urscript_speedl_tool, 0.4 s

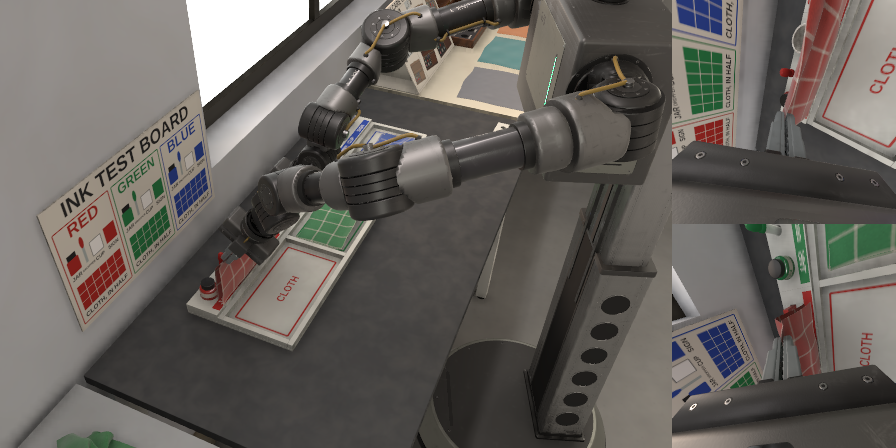R -143 915 1141, -53 81 24, 74 58 -34, 2. L -222 915 970, -53 81 24, 74 58 -34, 2. Base. Camera 1075, 0 65 76, 100 0 0

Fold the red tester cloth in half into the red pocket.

speedl(in_tool([0.000, -0.004, 0.002, 0.00, 0.00, 0.00]), a=5) # right
rq_move(253) # right
speedl(in_tool([-0.001, -0.002, 0.003, 0.00, 0.00, 0.00]), a=5) # left
rq_move(254) # left
set_base([0.000, 0.000, 0.000])
